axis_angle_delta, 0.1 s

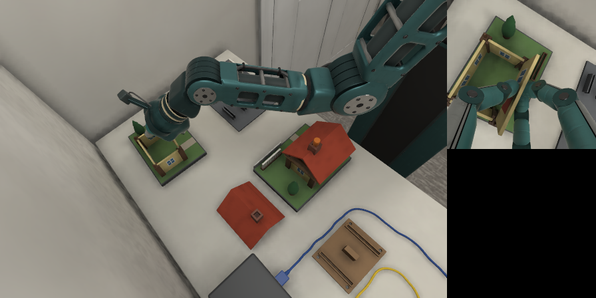R 472 -307 936, 8 -54 -84, -99 -10 -3, 0, tips 0 -12 152, 6 3 151, -6 3 152. Base. Camera 493 116 1464, -17 -46 -87, -83 55 -13

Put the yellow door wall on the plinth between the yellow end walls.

position: 0.1 -0.1 -0.2; gripper: 0.6; thumb: 0.0 1.6 -0.9; index: -1.9 -1.1 -1.3; middle: 1.8 -1.1 -1.3
base: 0.0 0.0 0.0
